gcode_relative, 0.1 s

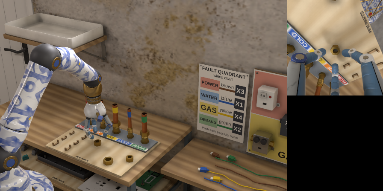R 524 15 66, 1 0 -100, -40 92 0, 42, tips 0 -33 147, 24 13 147, -23 13 147. Base. Camera -629 -1033 994, 74 51 -44, 56 -83 -2

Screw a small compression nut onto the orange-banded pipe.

G91 G1 X0.0 Y0.0 Z-4.7 A0.0 B0.0 C0.0 S38.2
M100 (thumb) 0.0 1.1 0.4
M100 (index) 3.4 2.4 1.4
M100 (middle) -3.4 2.4 1.1
